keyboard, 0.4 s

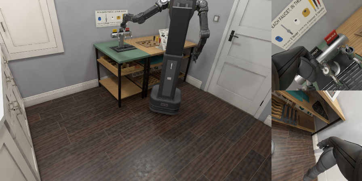R 841 793 1999, 16 98 -11, 11 10 99, 81, tips 13 -10 103, 18 89 104, 3 90 105, -11 90 102, -24 88 86. L -134 483 2277, 5 100 3, 52 0 -86, 0, tips 20 -39 69, 14 -41 105, 5 -37 63, -9 -34 56, -19 -32 53. Base. Camera 1515, 3 55 84, 100 -5 0

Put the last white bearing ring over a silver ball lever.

L> d25 r10 w12 i3 e10 thumb -2 1 -1 index 0 -1 0
